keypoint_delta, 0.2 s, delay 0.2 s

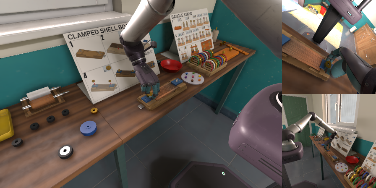R 44 394 479, 0 100 1, 62 1 -78, 19, tips 15 30 124, 23 63 125, 6 64 125, -10 43 56, -22 42 51. Base. Camera 446, 1 64 77, 100 -2 0

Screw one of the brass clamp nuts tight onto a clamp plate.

R499500499492499510508499491t500491500i500508500m500508500r500499501l500500501 B500500500
